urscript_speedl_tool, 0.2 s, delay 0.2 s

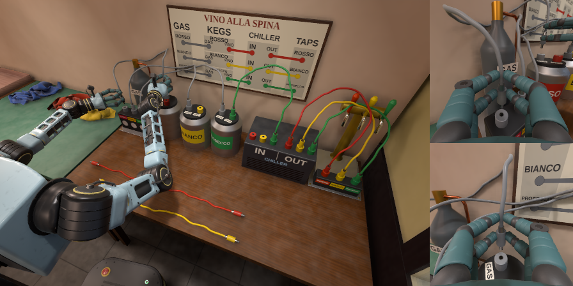R -242 510 936, 9 2 100, 100 0 -9, 3, tips 18 -9 130, 19 10 129, -19 12 131, -19 -14 131. L -484 605 962, 83 1 56, 56 0 -83, 3, tips 19 10 130, 19 -10 130, -19 -12 130, -19 14 130. Base. Camera 806, 0 70 71, 100 1 0

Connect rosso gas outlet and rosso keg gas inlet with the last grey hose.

speedl(in_tool([-0.045, 0.002, -0.001, 0.00, 0.00, 0.00]), a=5) # right
rq_move(255) # right
set_thumb([0.000, 0.000, 0.000]) # right
set_index([0.000, 0.000, 0.000]) # right
set_middle([0.000, 0.000, 0.000]) # right
set_ring([0.000, 0.000, 0.000]) # right
speedl(in_tool([-0.046, 0.003, 0.000, 0.00, 0.00, 0.00]), a=5) # left
rq_move(255) # left
set_thumb([0.000, 0.000, 0.000]) # left
set_index([0.000, 0.000, 0.000]) # left
set_middle([0.000, 0.000, 0.000]) # left
set_ring([0.000, 0.000, 0.000]) # left
set_base([0.000, 0.000, 0.00])
